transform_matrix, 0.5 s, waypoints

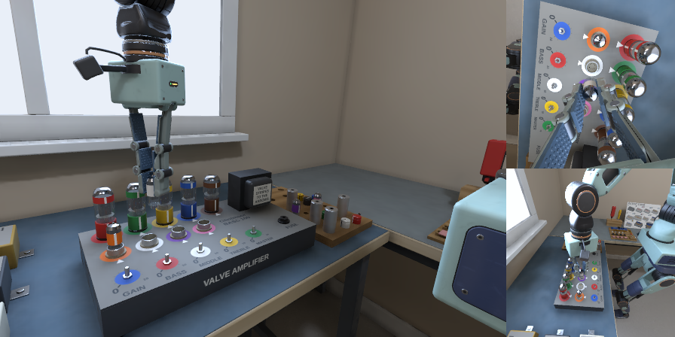R 471 258 167, -1 0 -100, 87 49 -1, 19. Base. Camera 51 382 297, 76 -60 -24, -61 -79 5
matrix: -0.488 0.873 -0.010 0.471 0.873 0.488 -0.004 0.258 0.002 -0.011 -1.000 0.167; gripper: 0.019
base: 0.000 0.000 0.000

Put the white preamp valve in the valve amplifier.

matrix: -0.484 0.875 -0.008 0.472 0.875 0.484 0.006 0.271 0.010 -0.004 -1.000 0.122; gripper: 0.009
